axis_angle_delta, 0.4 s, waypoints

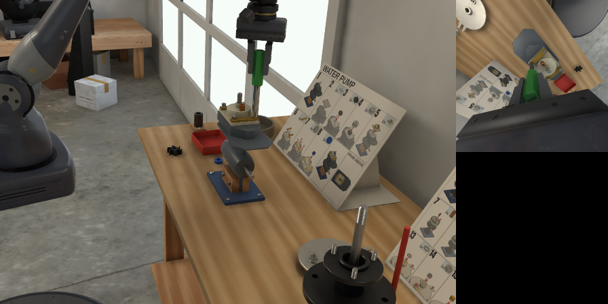R 584 -218 344, -1 0 -100, -75 66 1, 25. Base. Camera -101 -1210 700, 47 77 -43, 86 -51 4

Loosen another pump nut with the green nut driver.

position: 0.1 -0.1 0.0; rotation: 0.01 0.00 1.00 55.2; gripper: 0.0
base: 0.0 0.0 0.0
